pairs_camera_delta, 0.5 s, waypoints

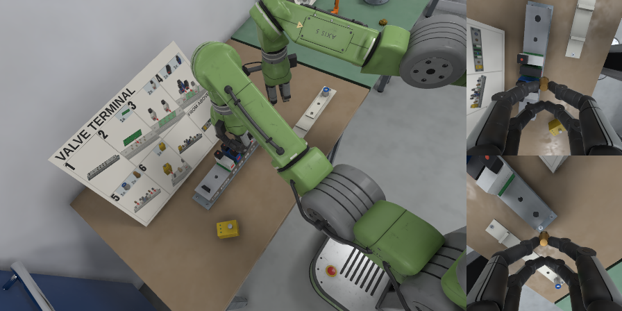R 127 -169 759, 19 47 86, -15 -85 50, 9, tips 18 -13 146, 18 12 146, -18 6 146, -18 -5 146. L 15 -36 672, 18 47 87, 85 36 -38, 10, tips 18 12 146, 18 -14 146, -18 -4 146, -18 7 146. Base. Camera 699, -18 -47 -86

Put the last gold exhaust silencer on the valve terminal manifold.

R: position x=-57 y=+60 z=+0 rotation rx=-2.8 ry=-7.8 rz=-13.3 grip=-9 thumb thumb_x=+0 thumb_y=+10 thumb_z=-4 index index_x=+0 index_y=-15 index_z=-7 middle middle_x=+0 middle_y=-14 middle_z=-7 ring ring_x=+0 ring_y=+15 ring_z=-8 | L: position x=-79 y=+79 z=+8 rotation rx=-3.2 ry=-7.9 rz=-14.2 grip=-10 thumb thumb_x=+0 thumb_y=-12 thumb_z=-5 index index_x=+0 index_y=+17 index_z=-7 middle middle_x=+0 middle_y=+15 middle_z=-8 ring ring_x=+0 ring_y=-14 ring_z=-7 | base forward=+0 left=+0 turn_left=+0.0
